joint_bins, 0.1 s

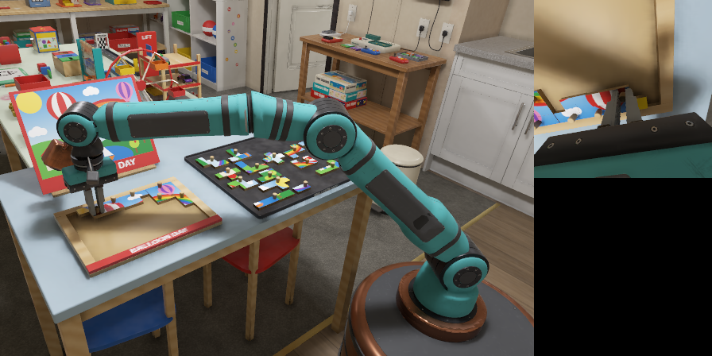R joints -78 42 53 0 85 55, 274 966 817, 0 0 -100, -39 92 0, 11. Camera -649 838 1422, 82 -28 -50, -29 -96 6

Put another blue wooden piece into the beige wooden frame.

128 128 128 128 128 128 0
